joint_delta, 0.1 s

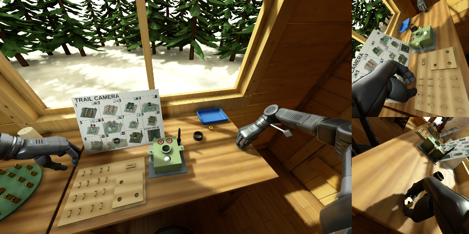R joints 89 66 -116 58 143 -77 -116, 417 -486 7, 0 1 -100, -3 100 1, 20, tips 15 27 124, 24 62 126, 7 63 125, -10 40 64, -21 39 58. L joints 97 83 -91 119 108 -60 -28, 378 288 172, 0 1 -100, -51 86 1, 13, tips 15 -33 125, 24 -61 126, 7 -61 126, -10 -41 66, -22 -39 59. Torso joints 294. Base. Camera 95 -19 567, 74 -17 -65, -22 -98 1

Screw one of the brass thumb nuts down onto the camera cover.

R500500500499500499500485t501509498i499495498m500495498r500500497l501500498 L500500500500500500500499t500500500m500500500r500500499l500500500 B500500500
